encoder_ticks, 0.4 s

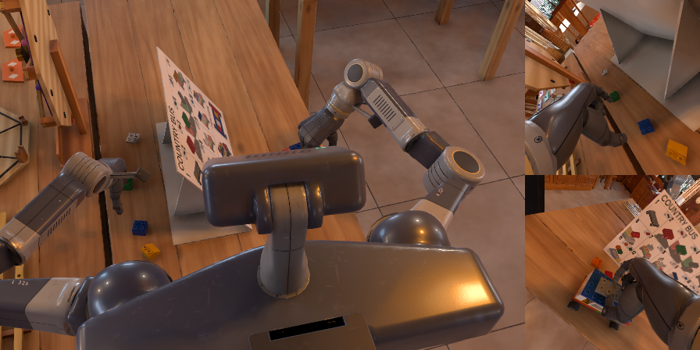R joints 40 78 -74 59 109 -95 -85, 528 -209 113, 0 1 -100, -27 96 1, 16, tips 18 25 107, 19 66 108, 6 45 63, -10 43 56, -22 42 51. L joints 66 90 -95 103 68 -53 35, 523 258 112, 0 0 -100, -98 18 0, 48, tips 15 -3 124, 15 -90 125, 6 -43 74, -10 -40 66, -21 -39 59. Torso joints 485. Base. Camera -319 101 1129, 63 -13 -77, -21 -98 0
2509,2936,1205,2720,3288,962,1076,16,18,25,107,19,66,108,6,45,63,-10,43,56,-22,42,51,2793,3071,964,3222,2821,1447,2451,48,15,-3,124,15,-90,125,6,-43,74,-10,-40,66,-21,-39,59,485,0,0,2048

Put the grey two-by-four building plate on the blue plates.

2483,2943,1199,2683,3290,939,1092,1,18,37,102,20,53,102,6,45,63,-11,43,55,-22,42,51,2793,3070,963,3221,2822,1447,2451,49,15,-3,124,15,-90,125,6,-43,73,-10,-40,65,-20,-39,59,485,0,0,2048
